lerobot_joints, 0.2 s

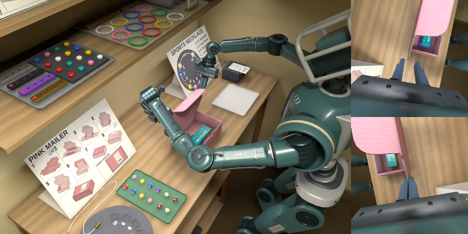R joints 90 31 -96 64 114 -72 -61, 585 -137 182, -1 41 -91, 100 -1 -1, 2. L joints 71 31 -49 64 82 -98 -63, 588 198 218, 1 -40 -92, -100 0 -1, 26. Torso joints 425. Base. Camera 30 980 1098, 40 -63 -66, -84 -54 0
{"right_j1.pos": 90.3, "right_j2.pos": 30.8, "right_j3.pos": -96.4, "right_j4.pos": 64.2, "right_j5.pos": 114.4, "right_j6.pos": -72.2, "right_j7.pos": -60.6, "right_grip.pos": 2, "left_j1.pos": 70.9, "left_j2.pos": 30.8, "left_j3.pos": -49.4, "left_j4.pos": 63.9, "left_j5.pos": 82.4, "left_j6.pos": -97.8, "left_j7.pos": -62.6, "left_grip.pos": 24, "t1.pos": 425.3, "forward.pos": 0.0, "left.pos": 0.0, "turn_left.pos": 0.0}

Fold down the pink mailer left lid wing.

{"right_j1.pos": 90.3, "right_j2.pos": 30.6, "right_j3.pos": -96.4, "right_j4.pos": 64.0, "right_j5.pos": 114.4, "right_j6.pos": -72.2, "right_j7.pos": -60.8, "right_grip.pos": 0, "left_j1.pos": 69.1, "left_j2.pos": 29.1, "left_j3.pos": -50.0, "left_j4.pos": 62.6, "left_j5.pos": 81.1, "left_j6.pos": -95.5, "left_j7.pos": -64.0, "left_grip.pos": 24, "t1.pos": 425.3, "forward.pos": 0.0, "left.pos": 0.0, "turn_left.pos": 0.0}
